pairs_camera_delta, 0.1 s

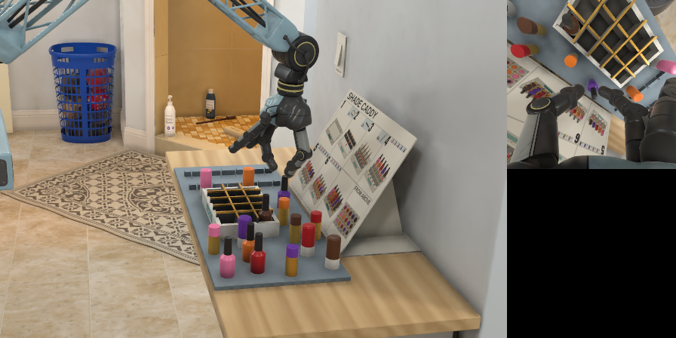R 65 -9 1791, -9 92 38, -78 -31 55, 23, tips 0 -24 176, 30 123 158, 0 22 178, -30 121 160. Camera 738, 4 -94 -34

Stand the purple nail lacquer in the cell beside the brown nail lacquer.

position x=+9 y=-4 z=+25 rotation rx=+0.1 ry=+0.1 rz=-0.3 grip=+1 thumb thumb_x=+0 thumb_y=+0 thumb_z=+0 index index_x=+0 index_y=+1 index_z=-1 middle middle_x=+0 middle_y=+0 middle_z=+0 ring ring_x=+0 ring_y=+5 ring_z=-4
